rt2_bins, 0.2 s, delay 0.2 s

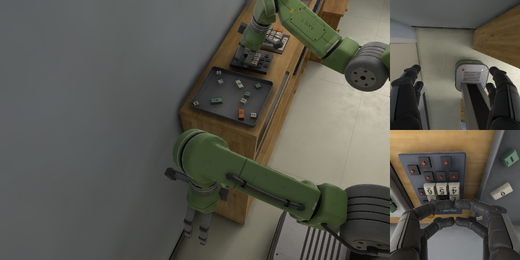R 529 -288 34, 31 1 -95, -3 100 0, 1, tips 18 -9 127, 18 8 127, -18 8 129, -18 -9 129. L 418 242 63, 0 0 -100, 0 -100 0, 126, tips 18 74 147, 18 -74 147, -18 -74 147, -18 74 147. Base. Camera 284 452 749, 31 -48 -82, -90 -43 -9

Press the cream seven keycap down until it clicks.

0 128 128 130 128 128 128 255 128 128 128 128 128 128 128 128 128 128 128 127 128 128 128 128 128 128 0 128 128 128 128 128 128 128 128 128 128 128 128 128 128 128
